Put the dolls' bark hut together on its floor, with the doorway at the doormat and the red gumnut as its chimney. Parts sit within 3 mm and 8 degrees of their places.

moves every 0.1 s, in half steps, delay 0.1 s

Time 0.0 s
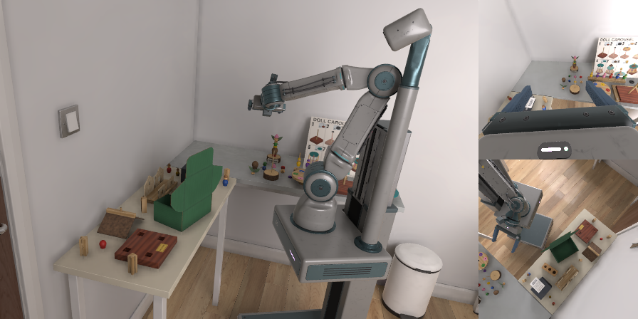C521 R538588610499543590600502500110e618538529

hold
B502500504
B506500513
B512500527
B517501541
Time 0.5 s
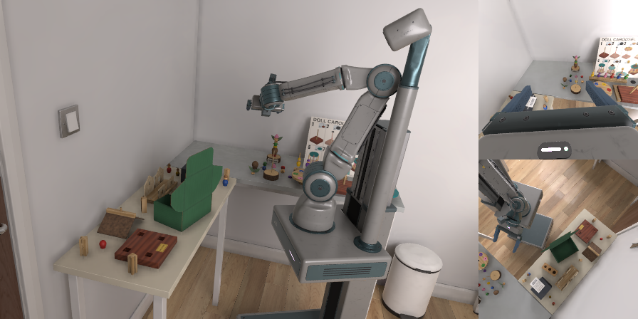C521 R535588609497543590600502502110e617538529

R496500498 B523501553
B528502563
B532502570
B534502576
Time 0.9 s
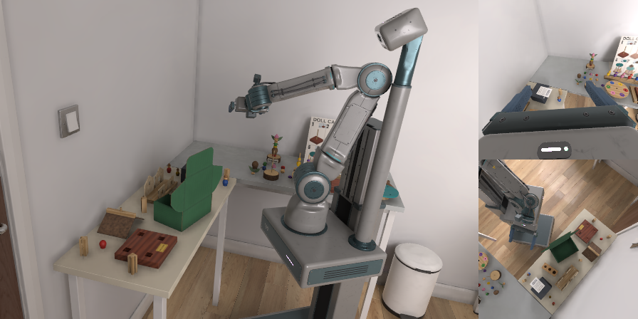C521 R515588595483543589598502518110e609538530

B535503579
B536503581
B535503580
B534503574
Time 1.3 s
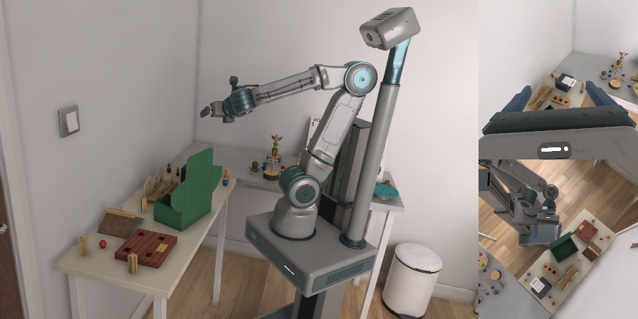C521 R489588571464543582592502539110e597538528

B531502569
B528502561
B523502550
B518501540
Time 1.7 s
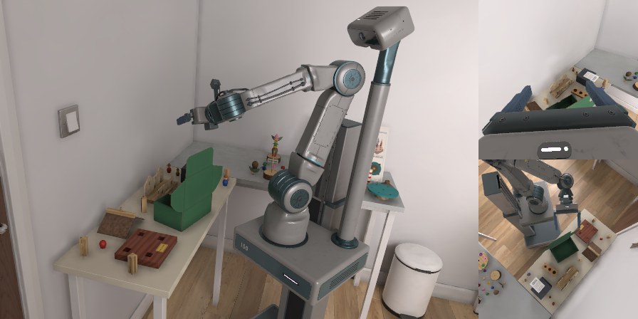C521 R473588545449543574583502556110e586538524

B512501526
R501500503 B506501513
hold
hold
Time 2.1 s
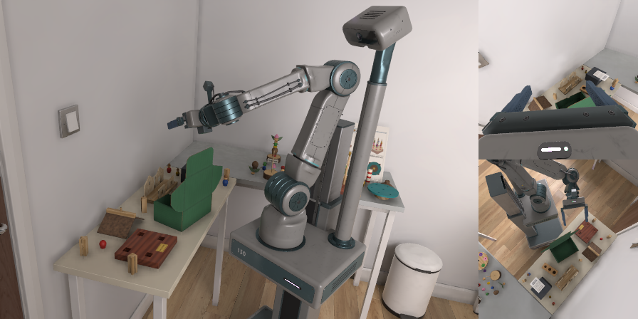C521 R468588536444543570579502562110e581538522

R504504514496506498460 B500500500
R509510530494514494460
R515520559489530491460
R525532582481542489468
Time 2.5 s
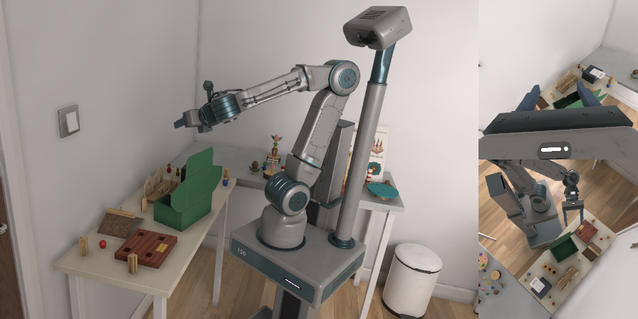C521 R469590540450547573583502556065e581538521

R530542594475552488500
R534546599471558491500
R534550596470560493500
R532552591469560494500
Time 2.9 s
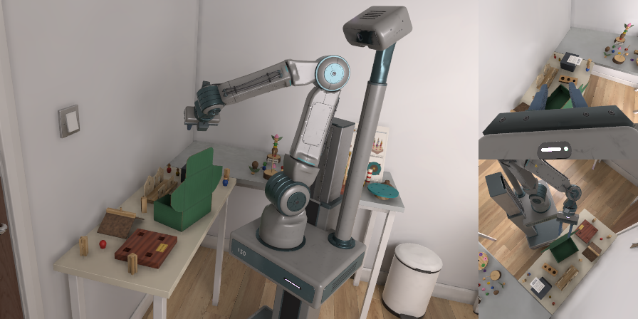C521 R476598560482563575598502521042e572535516

R532552586469560499500
R530552583469560503500
R529552580469560506500
R525554575468560508500
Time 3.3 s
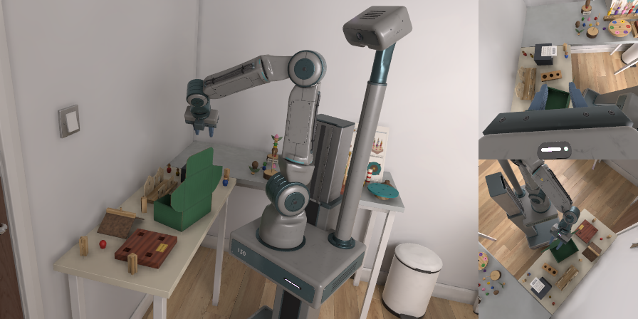C521 R483609577512579560598502478042e555532511

R524554573470560513500
R523554570472558517500
R521554569473558519500
R520556568475560520500
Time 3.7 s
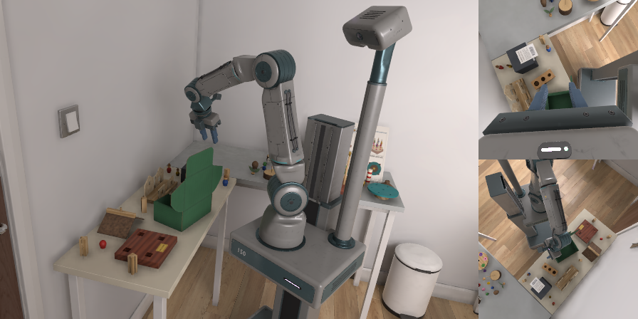C521 R488620592524591534580502439042e531535510

R517556569478560524500
R517556569480560528500
R515556568484558530500
R514558570488558530500
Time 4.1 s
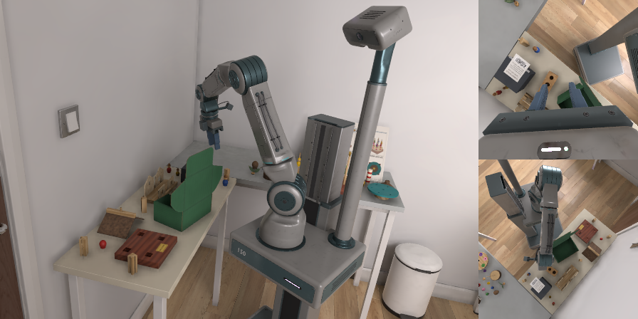C521 R491632606517598510547501411042e514542522

R513558571490560531500
R515558572493560533500
R517558578498560533500
R517558578500560532500
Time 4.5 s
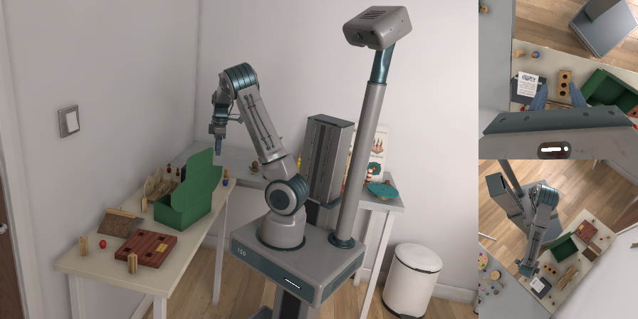C521 R494644621497600501506501400042e509550539

R517560580505560532500
R518562583507560533500
R522562588510560531500
R525562591514558528500
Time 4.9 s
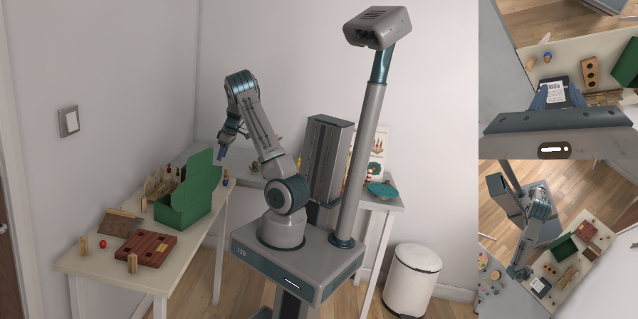C521 R498656638476597509463500407042e510557553

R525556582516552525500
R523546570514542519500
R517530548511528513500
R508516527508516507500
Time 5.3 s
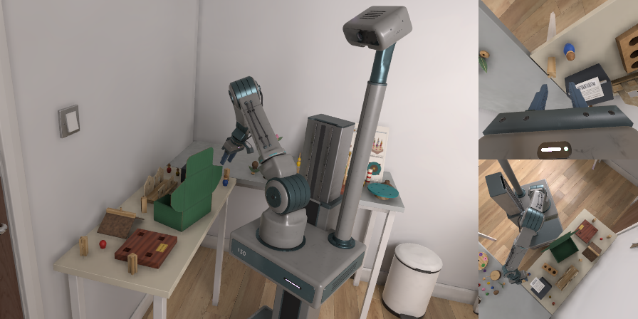C521 R504667654468590528434500425042e514564565

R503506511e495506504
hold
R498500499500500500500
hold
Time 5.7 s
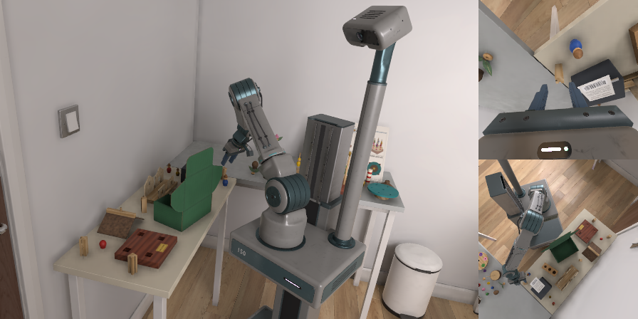C521 R505669657467589532431500428042e514566567

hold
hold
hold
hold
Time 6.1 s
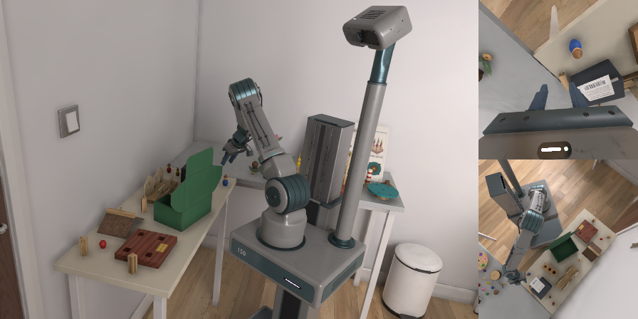C521 R504669657467589532431500428042e514566567

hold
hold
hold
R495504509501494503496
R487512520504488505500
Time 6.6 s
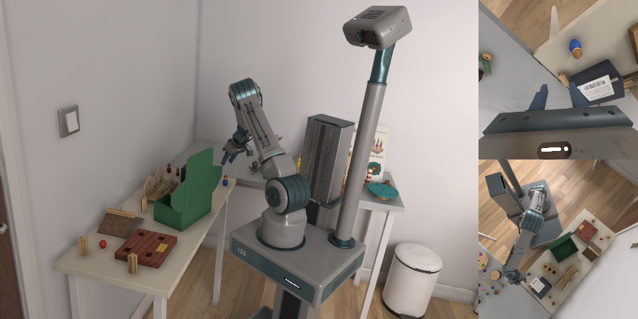C521 R504669657467589532431500428042e514566567

R474524534509476509500
R461530538512466516500
R454530529511462517500
R451526514510466515500
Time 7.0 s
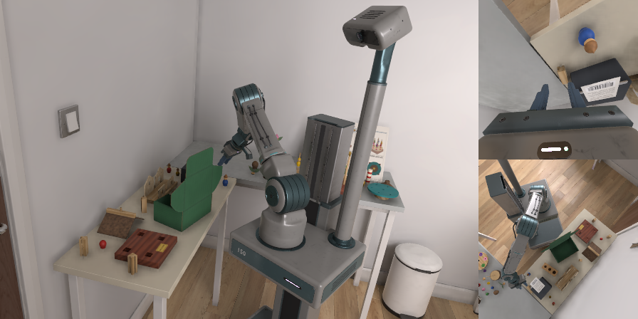C521 R498674663455584529446500416038e518571574

R460518503506476510500
R475512500503486506500
R491504500
R496502498
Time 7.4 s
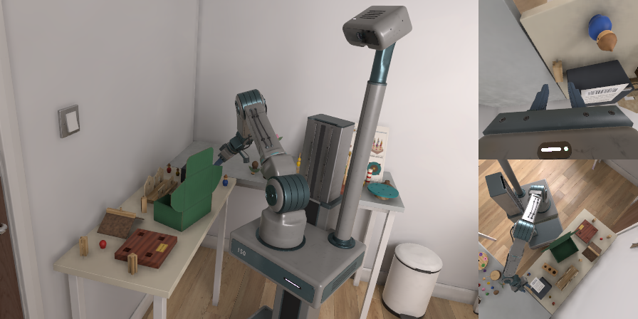C521 R491677665445580525459500409038e521577579

hold
hold
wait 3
R500512500
R499526502
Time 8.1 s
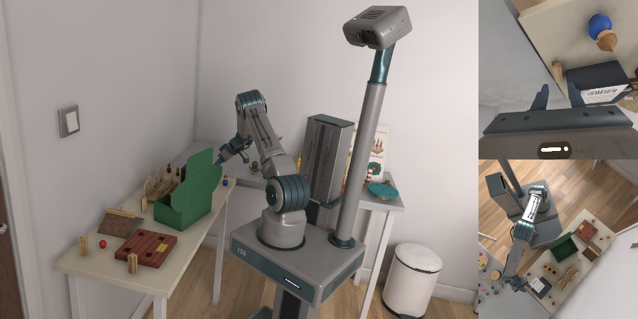C521 R491678664445580525459500409038e521577580

R499546502500498500500
R499552502
R500544500
R502526501
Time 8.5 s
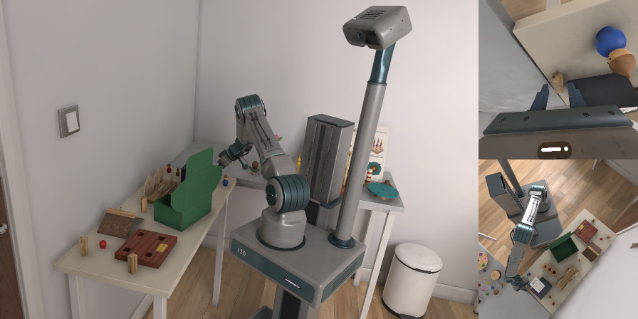C521 R491687665445580524460500408038e521582583

R501512498
hold
hold
R500500500500500500462
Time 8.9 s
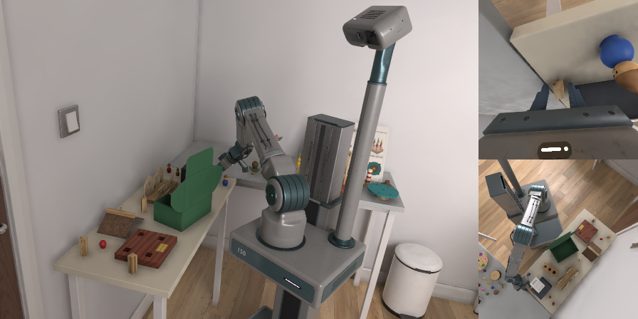C521 R491689665445580524460500408038e521584584

hold
hold
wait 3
R506486506
R514468512
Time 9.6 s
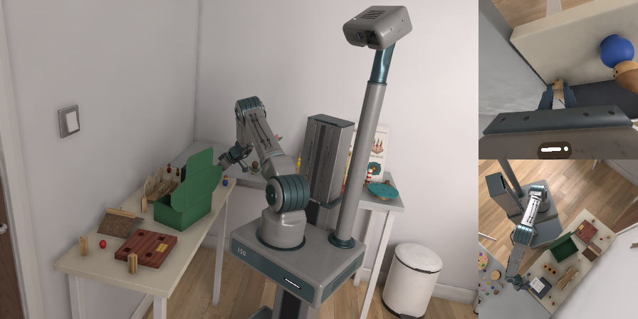C521 R491689665445580524460500408019e521584584

R527436522
R531412522
R515394497
R492392461
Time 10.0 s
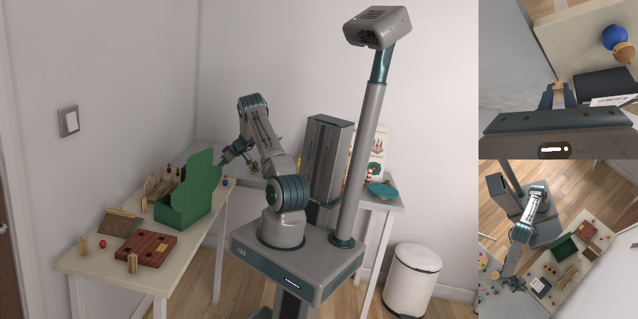C521 R496678668445580525460500408019e523580582

R465402426
R451420407499498497500e479416411
R445438392496490491500e472428409
R441450383493482484500
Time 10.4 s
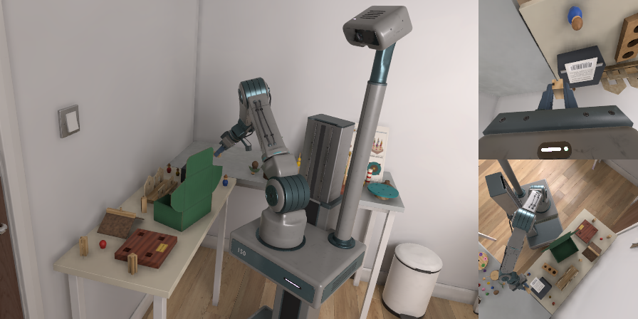C521 R491658656445580525460501408019e522563568

R443460380492474477500
R444468378492466473500
R446474374492462468500
R449478373494462465500
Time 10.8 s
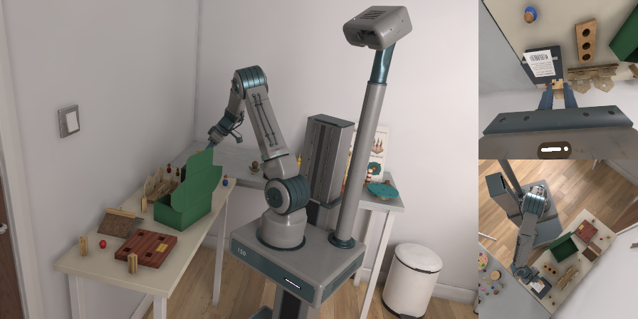C521 R479649632454588512476501403019e517552550

R450484372497462464500
R450488372498460462500
R451492373501458462500
R454496372502458463500
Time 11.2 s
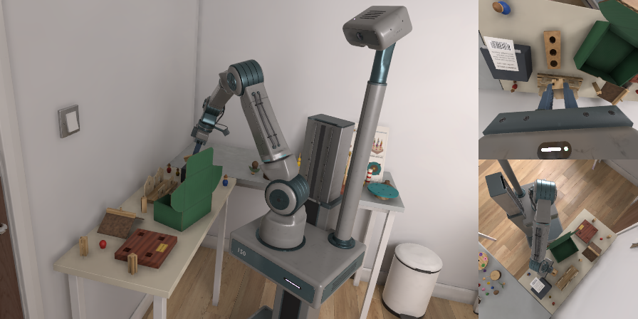C521 R469645606475597500503501400019e512546534

R459502372507458463500
R462504374511458463500
R461506376513458464500e475502422
R464510375515458465500e473508421
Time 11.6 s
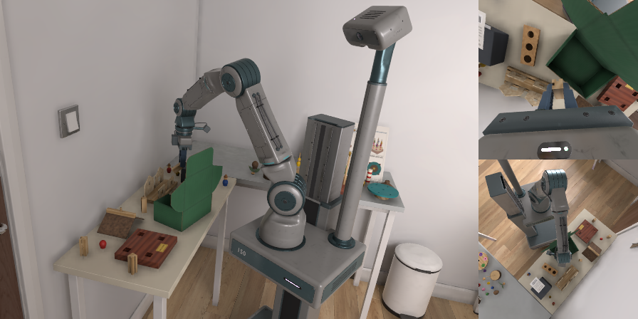C521 R460645580502600502533501405019e508545519

R466518376517458466500
R470520376520458468500
R474524378524458470500
R474528378524458472500
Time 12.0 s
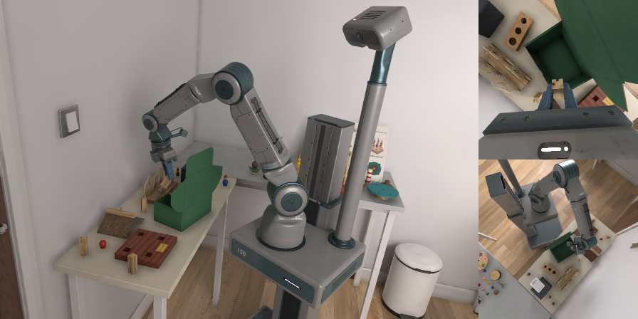C521 R453648555523596518559501419019e503547503

R477532380525460475500
R481536382527460476500
R486540380528462479500
R490546382529462481500
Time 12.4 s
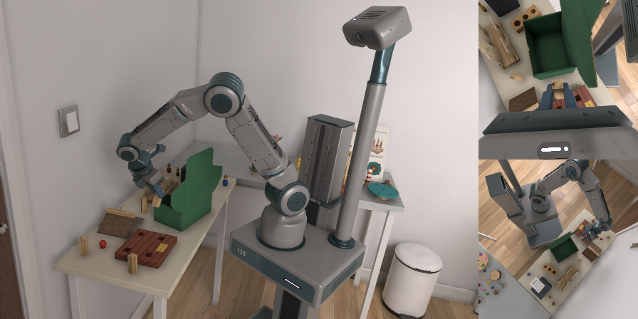C521 R448654530531585543580500440019e498552485

R496550383529462484500
R502552389528464486500
R506550398525470491500e507558401
R508546415522474494500
